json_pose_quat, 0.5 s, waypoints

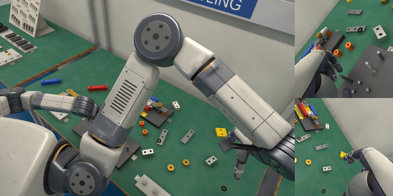R 193 -595 325, 0 0 -100, 100 0 0, 96, tips 15 -12 123, 23 106 124, 6 106 125, -10 40 66, -21 39 60. L 399 -182 73, 1 -1 -100, -56 83 -2, 22, tips 17 -21 106, 17 -73 108, 6 -43 73, -10 -41 63, -22 -39 56. Base. Camera -131 -368 832, 71 6 -70, 13 -99 4
{"right": {"position": [0.193, -0.595, 0.325], "rotation": [0.000, 0.707, 0.707, 0.000], "gripper": 0.096, "thumb": [0.015, -0.012, 0.123], "index": [0.023, 0.106, 0.124], "middle": [0.006, 0.106, 0.125], "ring": [-0.010, 0.040, 0.066], "little": [-0.021, 0.039, 0.060]}, "left": {"position": [0.399, -0.182, 0.073], "rotation": [0.004, -0.292, 0.956, -0.008], "gripper": 0.022, "thumb": [0.017, -0.021, 0.106], "index": [0.017, -0.073, 0.108], "middle": [0.006, -0.043, 0.073], "ring": [-0.010, -0.041, 0.063], "little": [-0.022, -0.039, 0.056]}, "base": [0.000, 0.000, 0.000]}

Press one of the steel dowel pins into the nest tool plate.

{"right": {"position": [0.192, -0.595, 0.325], "ring": [-0.010, 0.040, 0.067]}, "left": {"position": [0.395, -0.178, 0.046], "rotation": [0.000, -0.292, 0.956, 0.000], "thumb": [0.016, -0.021, 0.106], "middle": [0.006, -0.043, 0.074], "ring": [-0.010, -0.040, 0.066], "little": [-0.021, -0.039, 0.059]}}
